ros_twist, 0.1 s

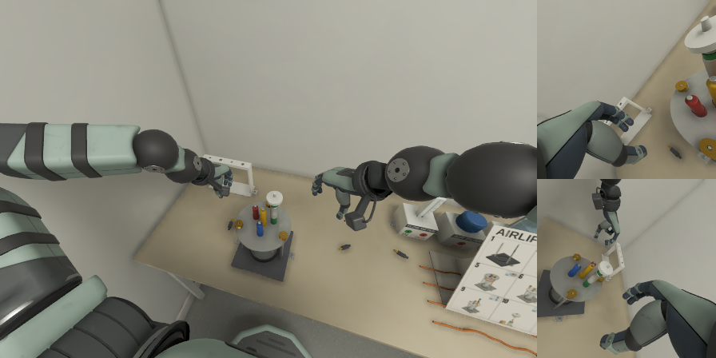R 414 -36 367, 2 0 -100, 71 71 2, 61, tips 13 2 104, 20 76 105, 5 76 105, -8 34 55. L 450 251 278, 0 1 -100, -100 1 0, 34, tips 13 -16 105, 20 -62 105, 5 -63 105, -8 -34 55. Base. Camera 132 22 717, 65 19 -73, 28 -96 0

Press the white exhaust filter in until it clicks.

right_twist: {linear: {x: -0.019, y: -0.080, z: -0.004}, angular: {x: 0.01, y: -0.03, z: -0.01}}
right_gripper: {position: 0.061}
right_thumb: {thumb_x: 0.000, thumb_y: 0.000, thumb_z: 0.000}
right_index: {index_x: 0.000, index_y: 0.000, index_z: 0.000}
right_middle: {middle_x: 0.000, middle_y: 0.000, middle_z: 0.000}
right_ring: {ring_x: 0.000, ring_y: 0.000, ring_z: 0.000}
left_twist: {linear: {x: -0.004, y: -0.002, z: 0.002}, angular: {x: 0.00, y: 0.00, z: 0.00}}
left_gripper: {position: 0.034}
left_thumb: {thumb_x: 0.000, thumb_y: 0.000, thumb_z: 0.000}
left_index: {index_x: 0.000, index_y: 0.000, index_z: 0.000}
left_middle: {middle_x: 0.000, middle_y: 0.000, middle_z: 0.000}
left_ring: {ring_x: 0.000, ring_y: 0.000, ring_z: 0.000}
cmd_vel: {linear: {x: 0.000, y: 0.000}, angular: {z: 0.00}}
